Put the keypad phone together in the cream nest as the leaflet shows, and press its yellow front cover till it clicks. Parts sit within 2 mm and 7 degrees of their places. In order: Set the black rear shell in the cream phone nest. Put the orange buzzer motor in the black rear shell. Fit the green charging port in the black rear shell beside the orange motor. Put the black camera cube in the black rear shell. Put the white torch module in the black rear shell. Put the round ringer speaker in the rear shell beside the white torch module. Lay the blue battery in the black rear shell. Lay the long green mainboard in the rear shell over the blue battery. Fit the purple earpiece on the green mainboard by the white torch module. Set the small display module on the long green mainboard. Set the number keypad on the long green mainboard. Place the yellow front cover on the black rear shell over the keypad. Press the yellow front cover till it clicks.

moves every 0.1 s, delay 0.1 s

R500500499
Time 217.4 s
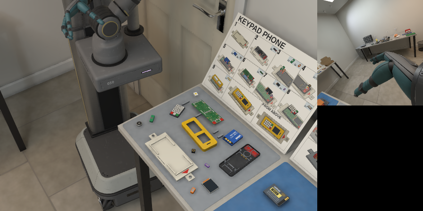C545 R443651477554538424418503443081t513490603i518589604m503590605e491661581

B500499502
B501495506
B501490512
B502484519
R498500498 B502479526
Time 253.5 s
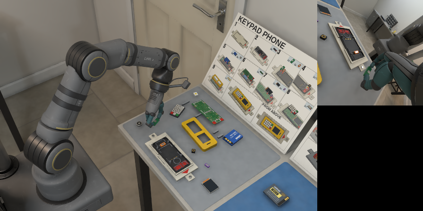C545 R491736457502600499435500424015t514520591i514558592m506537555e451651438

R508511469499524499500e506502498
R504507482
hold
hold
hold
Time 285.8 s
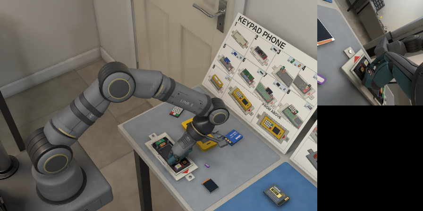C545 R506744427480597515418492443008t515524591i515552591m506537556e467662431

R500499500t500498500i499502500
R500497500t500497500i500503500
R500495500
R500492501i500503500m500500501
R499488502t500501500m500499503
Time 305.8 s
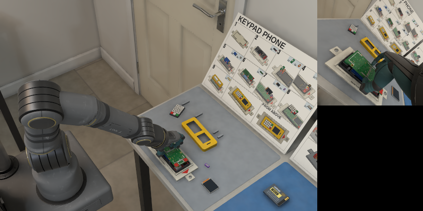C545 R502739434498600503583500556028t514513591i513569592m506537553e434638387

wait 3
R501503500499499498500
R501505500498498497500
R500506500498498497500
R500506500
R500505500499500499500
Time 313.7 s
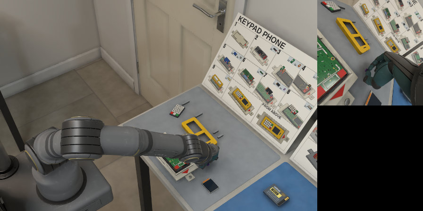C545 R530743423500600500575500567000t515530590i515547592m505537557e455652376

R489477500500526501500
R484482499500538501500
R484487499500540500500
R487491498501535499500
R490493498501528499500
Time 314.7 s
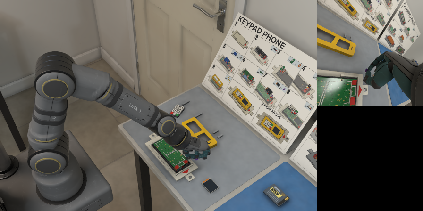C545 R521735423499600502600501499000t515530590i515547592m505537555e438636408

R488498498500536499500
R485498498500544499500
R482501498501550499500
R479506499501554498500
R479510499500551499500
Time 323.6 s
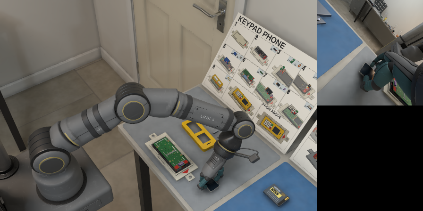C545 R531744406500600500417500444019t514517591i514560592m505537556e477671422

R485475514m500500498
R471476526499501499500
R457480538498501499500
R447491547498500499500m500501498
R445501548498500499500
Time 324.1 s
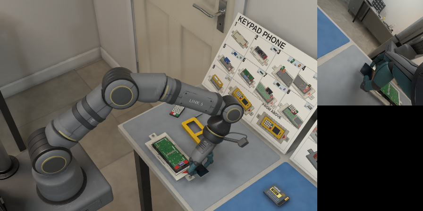C545 R519735416501600498417500444019t514517591i514560592m506537554e467659427

R453509541
R464511531
R478509518
hold
hold
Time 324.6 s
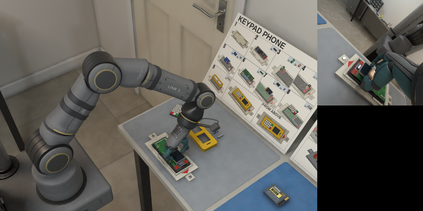C545 R505739428502600497417500444019t514517591i514560592m506538553e459653431

hold
hold
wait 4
R501501500499500499500
R501503500
R501505500499500499500
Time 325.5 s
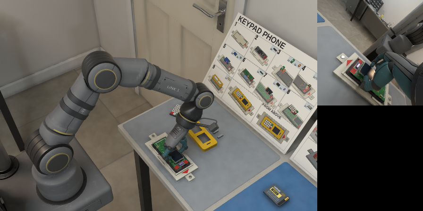C545 R505739428503600497417500444019t514517591i514560592m506538553e459653431

R501505500499500499500
R500505500
R500504500
R500503499
R501502499
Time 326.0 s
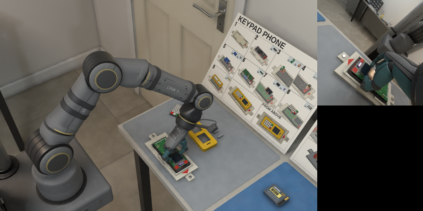C545 R505741428504600496417501444019t514517591i514560592m506538553e459654431

hold
R500501500
R500501500
hold
hold
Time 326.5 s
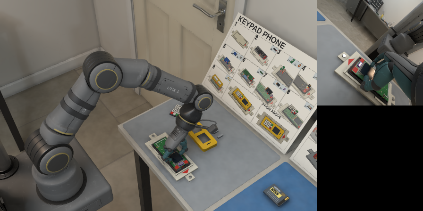C545 R505741428504600496417501444019t514517591i514560592m506538553e459654432

hold
hold
R500499500t500502499i500498499
R500498500t500499500i500501500
R500497500
R501495500t500497500i500502500
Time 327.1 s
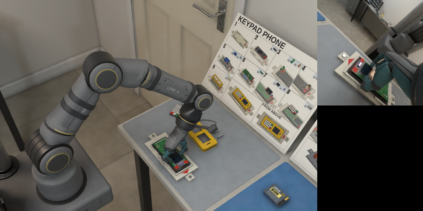C545 R505741428504600496417501444019t514517591i514560592m506538553e459654432

R501493500t499496500i499505500m500499503
R501488501500498500500m500499506
R500484504500496500500t500499500m500499506
R500483507500492500500m500500505
R501486513500486501500m500500504
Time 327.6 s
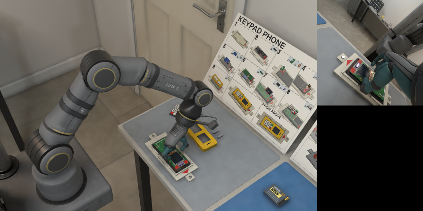C545 R505737429504600496419501441025t513513591i513565592m506536559e457652431

R502492524500474501500
R503496537501462501500e490498510
R503498546501453501500
R504499550501448501500
R503500551500446501500
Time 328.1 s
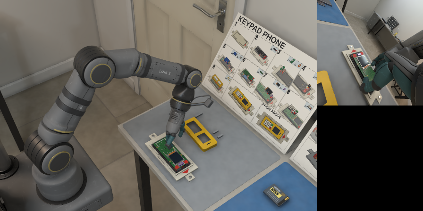C545 R506734443504600499456500410025t514514591i513565592m506537562e453651435

R504500552500446501500
R503500552500446501500
R504500552500446502500
R503500552500446502500
R503502552499446501500
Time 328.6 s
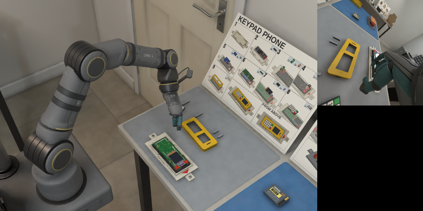C545 R508735463501600500529500404025t514514591i513565592m506537562e448651440

R504508551499446501500
R503515549499448501500
R503517541500457501500
R502516531500468500500
R501510518501481500500
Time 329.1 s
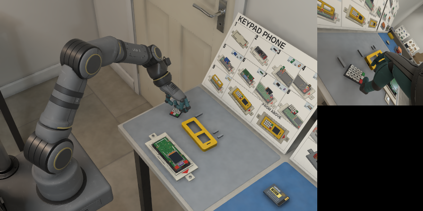C545 R509739480500600499578500438025t514514591i513565592m506537562e445651442

R501505509501490500500
hold
hold
hold
hold
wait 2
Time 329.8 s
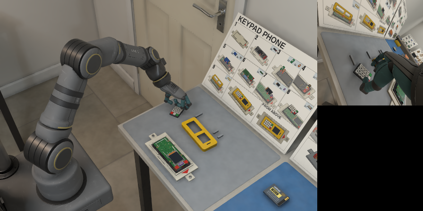C545 R509741484500600500586500448025t514514591i513565592m506537562e445651442

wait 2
R500507499
R500514499
R500516499
R501513499
R501509499
R501506499
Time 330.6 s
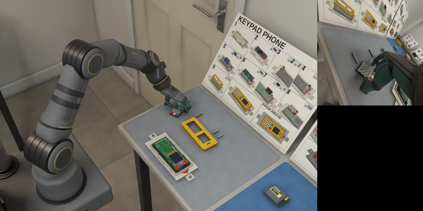C545 R509745484500600500586500448025t514514591i513565592m506537562e446653444

hold
R500502499
hold
hold
hold
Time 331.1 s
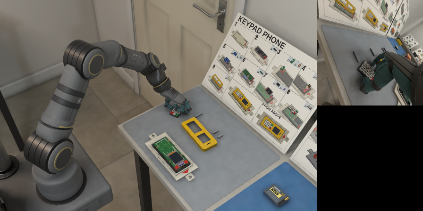C545 R509747484500600500586500448025t514514591i513565592m506537562e446654444

Rt500503500i500497500
Rt500505500i500495500
hold
Ri500495500
Rt500499500i501495500
Rt500499499i500498499
Rt500502499i500497499m500500498
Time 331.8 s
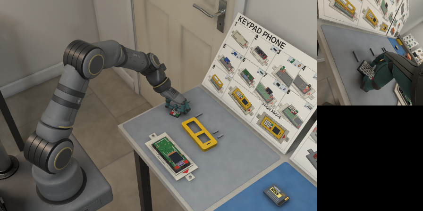C545 R509747483500600500586500448019t513517591i514560592m506537562e446654444

Rm500500497
Rt501505499i501495499
Rt501505498m500500497e495501505
Ri501494498e486502511
Rm500500497e479504517
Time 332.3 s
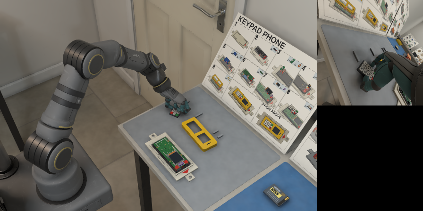C545 R509747483500600500585500448019t514517591i514560592m506537558e445654446

Re475506520
Re473509521
Rm500500498e473511521
Re473513521
Re473515520
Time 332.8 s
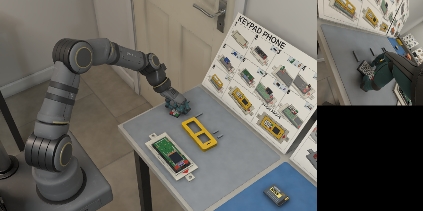C545 R509747483500600500585500448019t515517591i514560592m506537555e437656452

Rt499505499m500501498e473518520
Re474520520
R501500500e475522519
R501498500e481517514
R501495500
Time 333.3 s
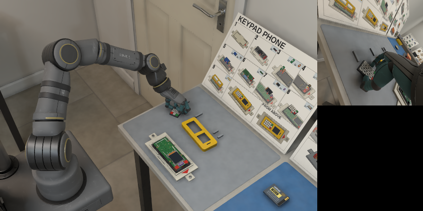C545 R509747483500600500585500448019t514517591i514560592m506538553e425664460

R500489498500499500500
R500484496500498500500
R499478490500493500500
R497474483500488500500
R493474466500476499500
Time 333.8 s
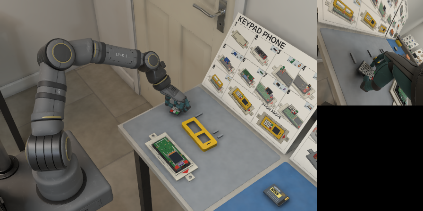C545 R509741482500600500587500452019t514517591i514560592m506538553e422659458

R489477448501463499500
R485485434501452500500
R482494427501447501500
R480504427501446502500
R479511429502447502500
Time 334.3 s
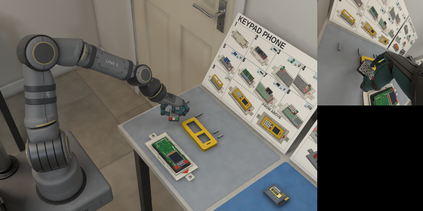C545 R505733463501600501600499496019t514517591i514560592m506538553e420641436

R481514440502454501500
R485515454502464501500
R490512472501476500500
hold
hold
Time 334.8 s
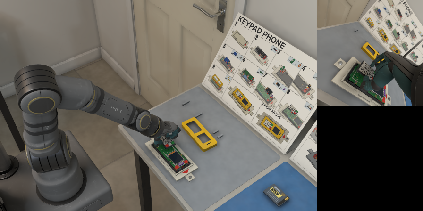C545 R499738440499600503584500554019t514517591i514560592m506538553e432636391

hold
hold
hold
R501500500
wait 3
R500502500500499500500
R500505499
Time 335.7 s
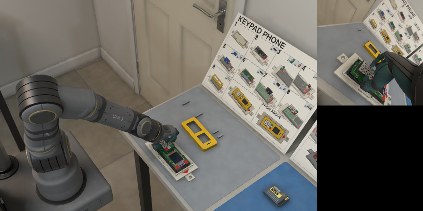C545 R498739440498600503583500556019t514517591i514560592m506538553e433637390

R500506499
R500506499
R500505500
R500505500
hold
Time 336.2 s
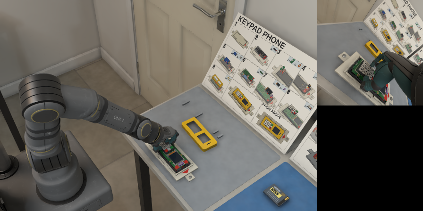C545 R498741439498600503582500557019t514517591i514560592m506538553e434637391

R501503500
hold
hold
hold
hold
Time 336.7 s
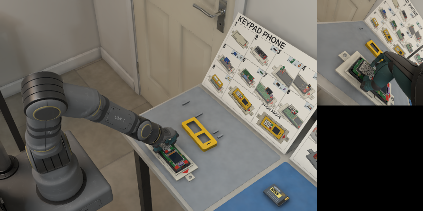C545 R498742439498600503583500556019t514517591i514560592m506538553e435637393

hold
hold
R500500500t500503499i500496499
Rt500501500i500499500
R500499500t500499500i500501500
R500498500t500498500i500502500
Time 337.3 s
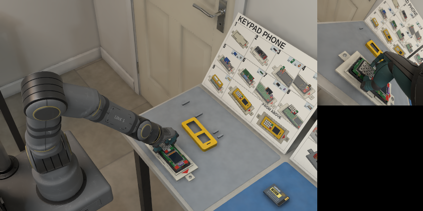C545 R498741439498600503582500557019t514517591i514560592m506538553e435637392

R501496500t500497500i500503500
R501493500t499495500i499506500m500499503
R502487501t499491502i499510502m500500505
R505483503t499487508i499514508m500500505
R510483506t500491508m500500505
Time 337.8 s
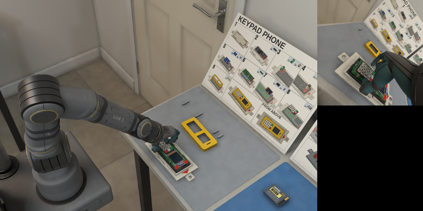C545 R498738440498600503583500557035t513507594i513572595m506537557e433637389

R517486509499501499500t500495505i500506505m500500504
R528491516499502499500t500498502m500499504
R538495522499503499500
R547500528499504499500e540508524
R554506531499505499500e550515523
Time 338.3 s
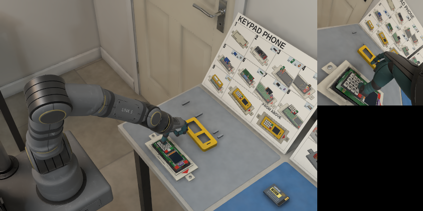C545 R507735445499600502584500555043t513502600i513578600m506536562e437638391

R553512531498504499500e552520522
R545516526498504499500e546521518
R533515519e534518513
R519510511e520512508
R510504505e509506504
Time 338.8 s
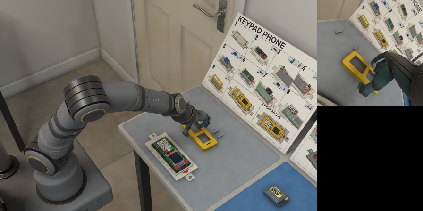C545 R525740455499600500586501550043t513501600i513578600m506536562e457646398

Re503502502
hold
hold
R500500500
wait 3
R500502500e502502498
